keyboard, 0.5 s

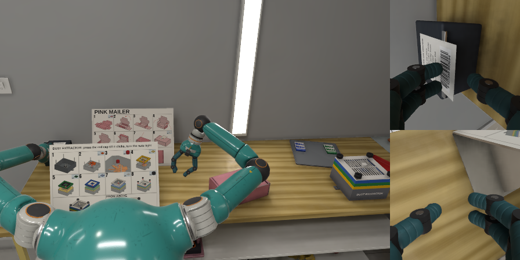R -40 800 1101, -37 91 -18, -92 -33 23, 30, tips 0 -24 145, 12 23 147, -12 23 146. L -695 861 1302, -9 58 81, 6 82 -57, 28, tips 0 23 145, 12 -22 147, -12 -22 146. Base. Camera 944, 1 48 88, 100 -3 0

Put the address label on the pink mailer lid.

L> a2 f1 w14 x12 thumb 0 -7 0 index 0 7 0 middle 0 6 -1
